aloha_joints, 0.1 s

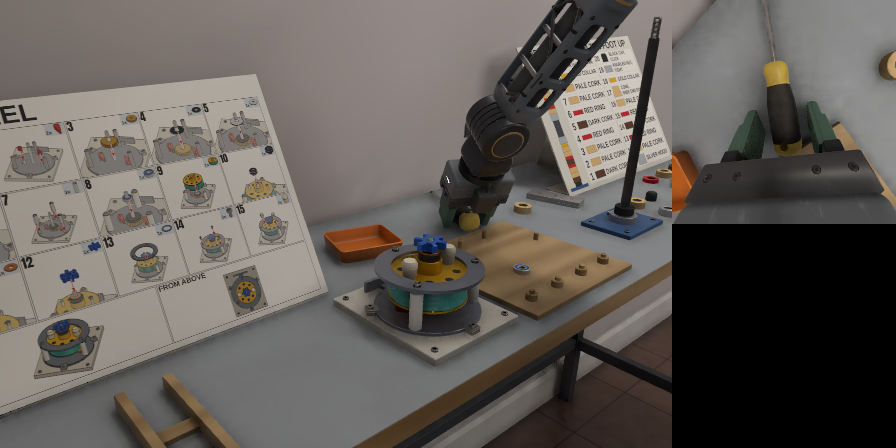R joints -5 43 103 -63 20 -85, 597 -9 772, 42 -27 -87, -54 -84 0, 53. Torso joints 425. Base. Camera 57 778 1119, 68 -63 -36, -68 -73 -1
[-0.092, 0.754, 1.790, -1.091, 0.355, -1.480, 0.57, 0.425, 0.000, 0.000, 0.000]

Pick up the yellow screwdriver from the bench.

[-0.092, 0.759, 1.789, -1.103, 0.352, -1.468, 0.57, 0.425, 0.000, 0.000, 0.000]
